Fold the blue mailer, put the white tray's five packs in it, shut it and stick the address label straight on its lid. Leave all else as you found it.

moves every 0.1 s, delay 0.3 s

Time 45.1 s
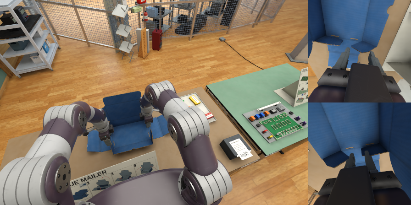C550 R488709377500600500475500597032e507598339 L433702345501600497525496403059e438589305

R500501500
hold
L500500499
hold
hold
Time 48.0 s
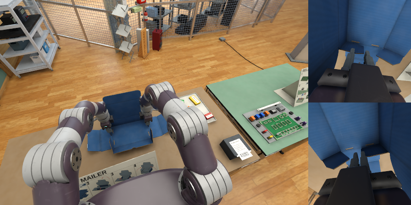C550 R488710378500600500475500597010e506599339 L427710367499600504528504404032e435605315

R502470495
R504475487499499499528
R506485480498499499500
R507493476497499499520
R508499474
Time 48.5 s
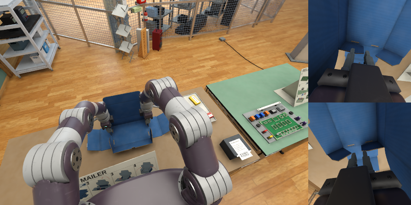C550 R489699376500600500474500597039e507589336 L427710367499600504527504404032e435605314

R508499476498498500500
R505500484
hold
hold
R500499500 L500504498499500500500
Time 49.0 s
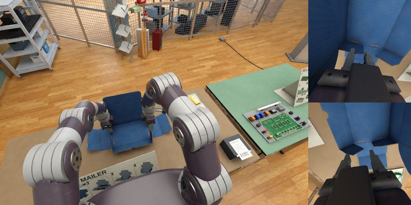C550 R492698365500600497472503596059e508583332 L427710368499600504527504404032e435605315

hold
R500501499
R499510498500501500500
R499519497
R499518498
R499512501
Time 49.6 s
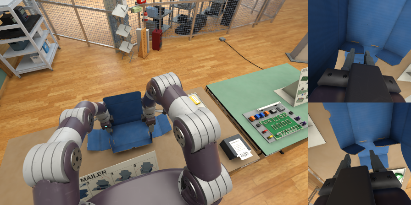C550 R492699364500600497472503596059e508585333 L427710367499600504528504404032e435605315

R497506509501500500500
R496506517502501500500
R495508521
R494510521503500501500
R495512519
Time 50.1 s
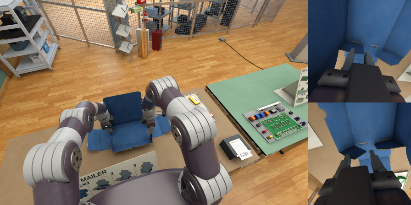C550 R491704367501600497473504596060e507590336 L427710368499600504527505404032e435605315

R496513516
R498513512502500501500
R499512508 L500502498
R501512503 L500495498
R501512498501500500495 L498486497499498499496
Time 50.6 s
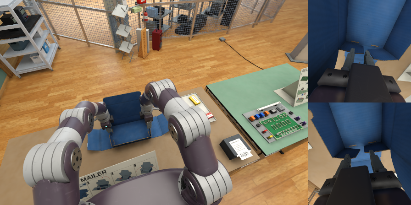C550 R488707377501600499473501596059e507597339 L427710368499600504527504404032e435605315

R501510496 L490480490499490495500
R501511496 L480481482499480491492
L473489479499474488500
L471496479499472486496
R502511495 L472501480499473486500
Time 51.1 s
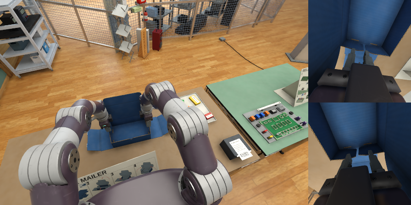C550 R488709380500600501474499596053e506599339 L424704365503600504536502407024e431599312

L472503480499473487496
L472503481499472487500
L473502481499472487496
L473502481499473487500
L472503481500473487497
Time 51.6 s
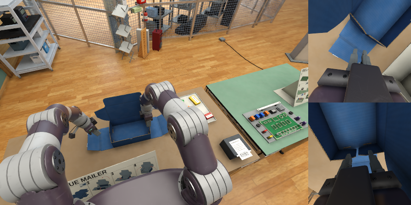C550 R488709380500600502474498596052e507599340 L410703354524597509575488435016e415598305

L472503482500472487500
L473504483499472487500
L477510485499473487500
L484518487499474487492
L495525493500478490500
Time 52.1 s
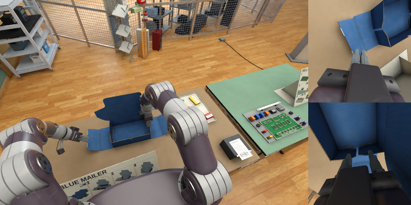C550 R488709380500600502474498596052e507599340 L395705345538589525592466479008e401602295

L504530498500483493500
L509532500500487494500
L510530501500488495500
L506518501500493497500
L503507500
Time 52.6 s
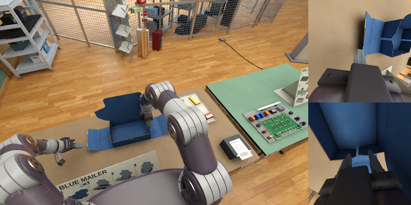C550 R488709380500600502474498596052e507599340 L391717340542581540584449515000e395615291

L501500500500500501500
hold
hold
hold
hold
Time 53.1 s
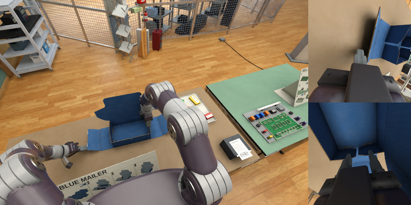C550 R488709380500600502474498596052e507599340 L392723340542580544581445522000e395619291

L501500501
L502500502
hold
hold
hold
L513500503
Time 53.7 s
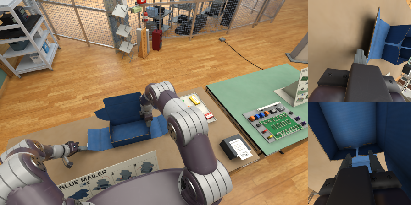C550 R488709380500600502474498596052e507599340 L393724341542580544581446522000e396619291

L525501507
L531501509500501500500
L533501508
L531496506499501500500
R503511496 L525486506498501502500
L522481505496502504500
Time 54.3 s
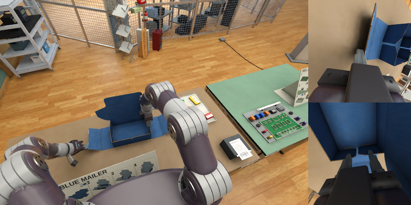C550 R489709381500600502474498596053e507599340 L401723344542580544581446521000e401616294

L519480505495502505500
L518479505494502505500
L518478506494503505500
L520480506493503505500
L521482506492503506510
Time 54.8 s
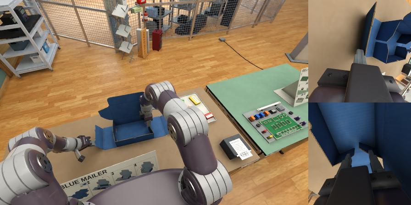C550 R488709381499600503473497596054e507598340 L411714346538584538585452522000e410603297

L523485506491503507506
R504511492496500499497 L523487506490503508505
R502511491496500499497 L521491506490502509500
R501510490 L519494506491502508515
R499509488495501499500 L518498504491502508500
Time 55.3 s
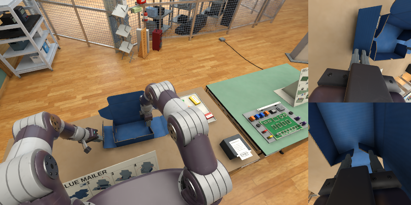C550 R488709381499600504474496596053e507598339 L421706348529593524591465524002e420591304

R498508489 L516500503491501509515
R500508490 L515504503491501512500
L512508503492501513510
L508514502495500511500
L504517501498500508500
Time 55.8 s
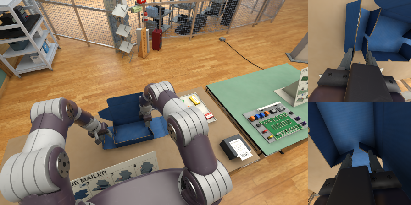C551 R487709379500600503475497597052e506598338 L430704350514599507595484526045e431588312

L504519500
L504519500500500501490
L503520500
L501520500501500500477
L498519499
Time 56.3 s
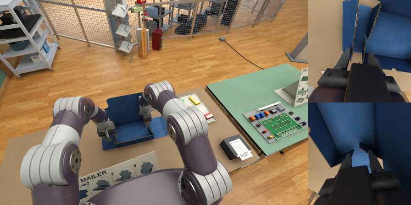C551 R486709379499600502475498597052e506598338 L433713351500600500597500526055e437595316

L496517498500500500468
L496512498
L496510494
L495510493
hold
